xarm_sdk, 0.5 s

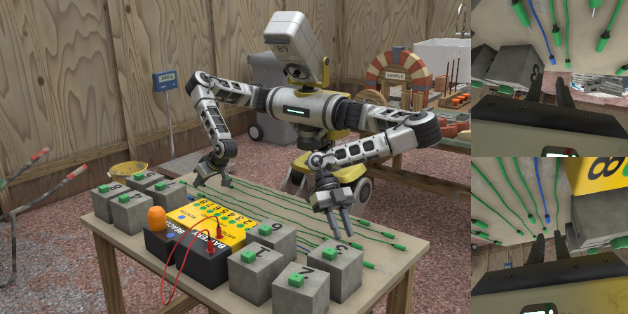R 430 -185 85, 5 -68 -73, 100 6 1, 20. L 415 394 88, 32 61 -73, -91 42 -5, 27. Base. Camera 1355 965 724, -65 -67 -35, -70 71 -5
right.set_servo_cartesian([430.2, -185.1, 84.8, 179.1, 42.9, 93.0])
right.set_gripper_position(153)
left.set_servo_cartesian([415.2, 393.8, 88.5, -176.2, 43.3, -112.3])
left.set_gripper_position(206)
base.move(0.0, 0.0, 0.0)

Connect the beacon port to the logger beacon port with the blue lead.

right.set_servo_cartesian([428.4, -186.2, 67.5, 179.9, 44.9, 94.0])
left.set_servo_cartesian([413.0, 395.1, 65.8, -179.7, 45.3, -117.3])
